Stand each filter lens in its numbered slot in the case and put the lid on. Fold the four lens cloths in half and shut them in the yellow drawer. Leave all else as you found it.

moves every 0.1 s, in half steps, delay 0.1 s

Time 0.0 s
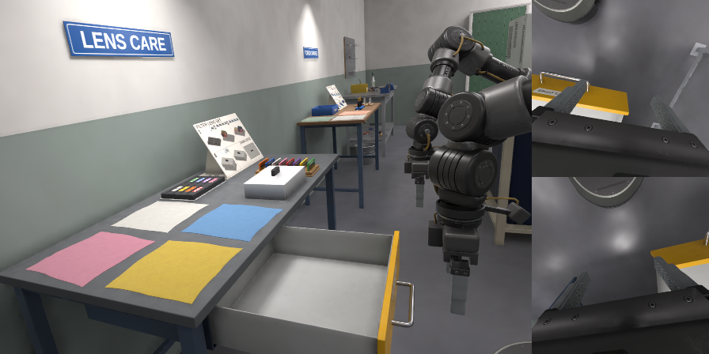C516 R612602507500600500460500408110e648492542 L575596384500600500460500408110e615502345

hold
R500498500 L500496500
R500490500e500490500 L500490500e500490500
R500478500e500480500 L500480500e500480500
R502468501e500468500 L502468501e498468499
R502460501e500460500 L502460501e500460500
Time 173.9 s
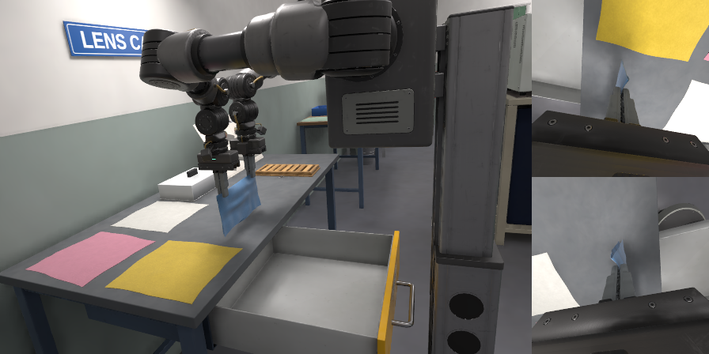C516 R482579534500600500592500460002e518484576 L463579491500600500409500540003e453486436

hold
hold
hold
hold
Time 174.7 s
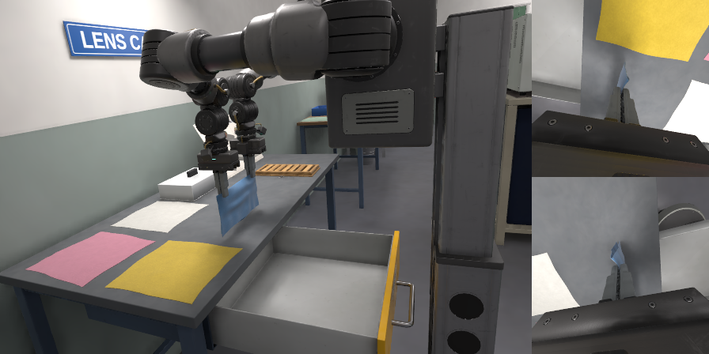C516 R482579535500600500592500460002e518484576 L463579491500600500409500540003e453486436

hold
hold
hold
hold
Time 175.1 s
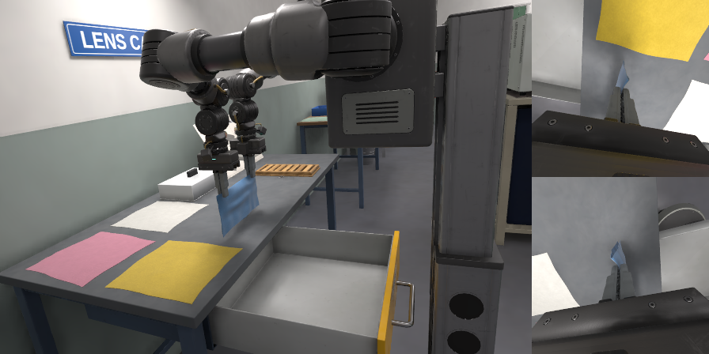C516 R482579535500600500592500460002e518484576 L463579491500600500409500540003e453486436

hold
hold
hold
hold
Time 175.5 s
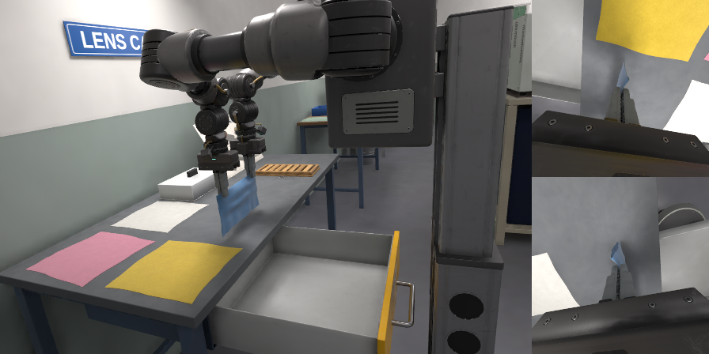C516 R482579535500600500592500460002e518484576 L463579491500600500409500540003e453486436

L501500498
R502498494 L502500494
R504498489 L503498488
R506498479 L506498479
R507498473 L507496473e489484480
R510496463 L510496465e489476478
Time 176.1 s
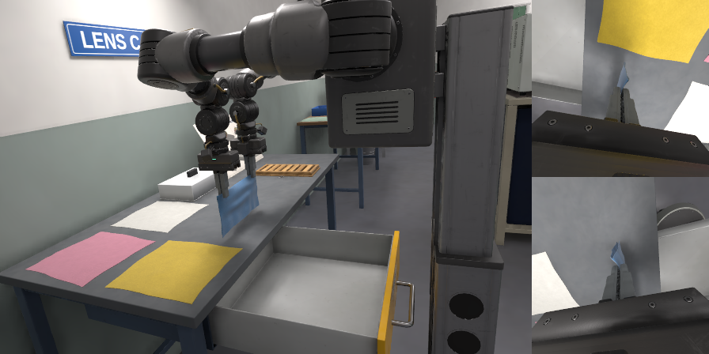C516 R482578533500600500592500460002e518484575 L464579489500600500409500540003e452486434

R512496460 L512496460e488476476
R515496452 L516496450
R515496448 L515494446
R516496444e471490465 L514496443
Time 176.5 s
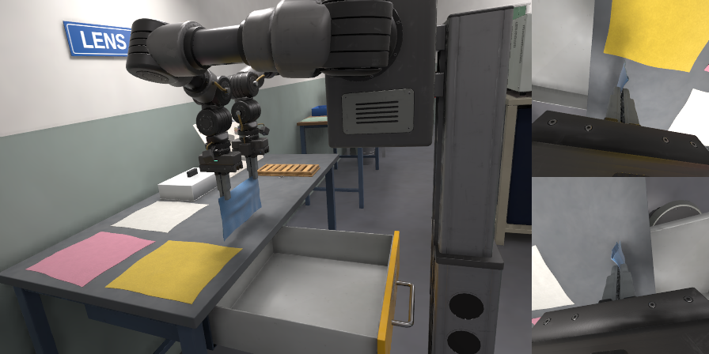C516 R484578525500600500592500460002e514484572 L466578482500600500409500540003e450482429

R519496443e468478457 L516496444
R520496445e470482458 L520498445
R522496446e473494461 L522496446
R525498448e475500466 L525498448
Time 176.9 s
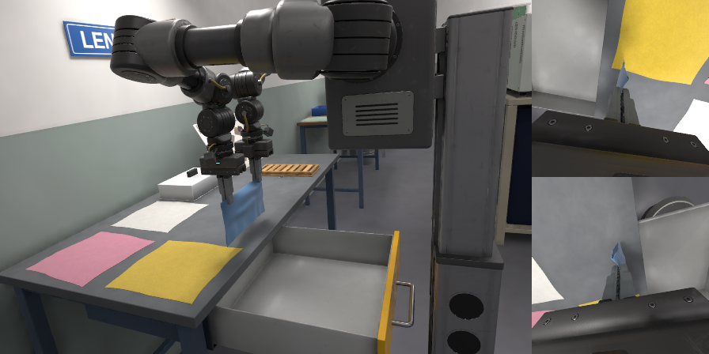C516 R488577514500600500592500460002e508481564 L469577471500600500409500540003e446482421

R527500448 L526500450
R529502449 L529502449
R531504450 L529506449
R530506452 L531508450
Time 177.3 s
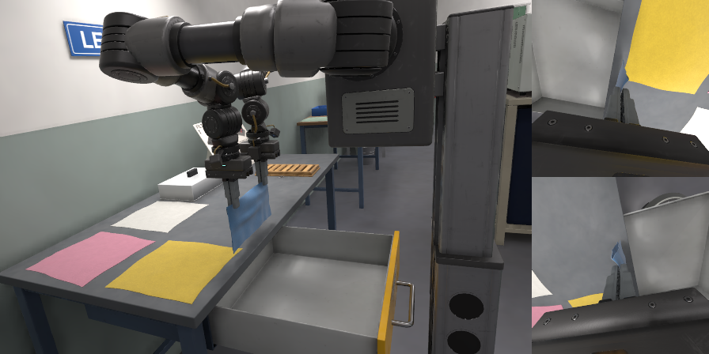C516 R493577504500600500592500460002e503482557 L474577460500600500409500540003e444481415

R529512454 L529512454
R525524458 L527524459
R520536467 L519536469
R513548479 L513550479
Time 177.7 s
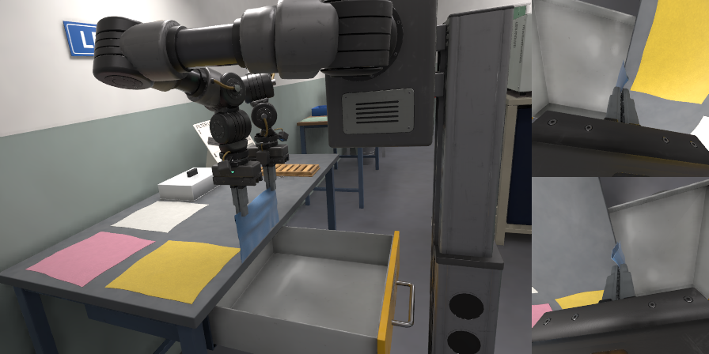C516 R498580494500600500592500460002e498485549 L480580451500600500409500540003e443484411

R506556491 L504554491
R501558498 L501556498
R499558502 L499556502499498502500e504544506
R499558502500500500500 L499558502
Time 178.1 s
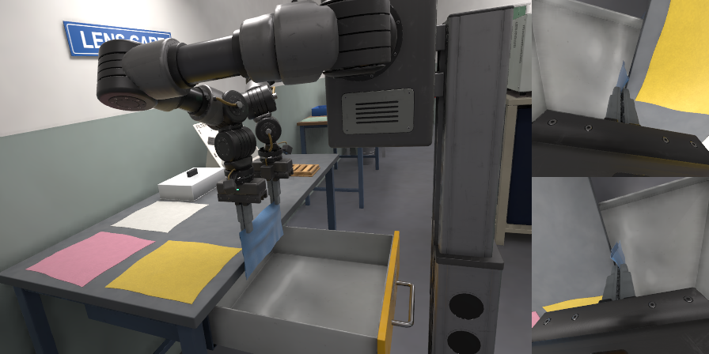C516 R500590492500600500592500460002e497495546 L481590449500600500409501540003e443494410

R499556502e502542494 L499558502e506554496
R500556500 L498558499e506560490
R498556499e509552499 L498556499e506552490
R498554499e514554503 L498552499
